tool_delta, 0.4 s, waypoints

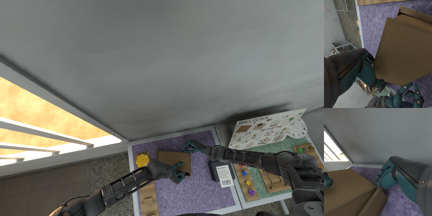R 150 938 71, -75 59 -31, -37 1 93, 0, tips 13 40 123, 16 56 125, 6 44 74, -10 40 66. L 120 866 -38, 75 53 41, -11 -51 86, 30, tips 15 -18 124, 15 -81 125, 6 -44 67, -10 -41 61. Base. Head -11 69. Camera 989, 0 93 36, 100 0 0

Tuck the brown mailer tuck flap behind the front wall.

R501497503501500499505t504490502i500500500m500500500r500500500 L502503504496500505497t500500500i501505500m500500502r500500501 B500500500
